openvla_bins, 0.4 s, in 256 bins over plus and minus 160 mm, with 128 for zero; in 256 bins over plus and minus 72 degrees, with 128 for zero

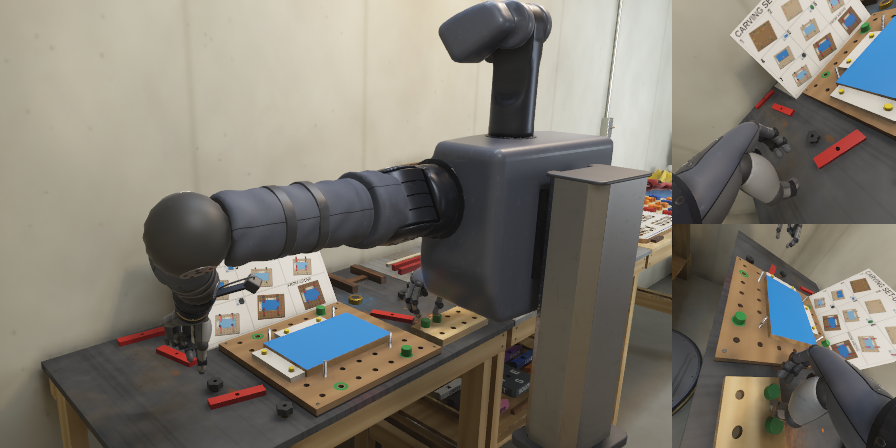R 227 217 1426, -1 96 26, -98 5 -20, 32, tips 15 24 124, 24 70 125, 6 70 125, -10 40 66, -21 39 60. L -260 255 1073, 0 96 26, 44 24 -86, 38, tips 15 -20 124, 24 -73 125, 6 -73 126, -10 -40 66, -21 -39 60. Base. Camera 628, 0 -96 -26

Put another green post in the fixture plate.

128 143 132 128 128 128 69 128 132 128 128 126 128 128 125 128 128 128 128 128 128 128 128 128 128 128 128 128 100 128 128 128 128 128 128 128 128 128 128 128 128 128 128 128 128 128 128
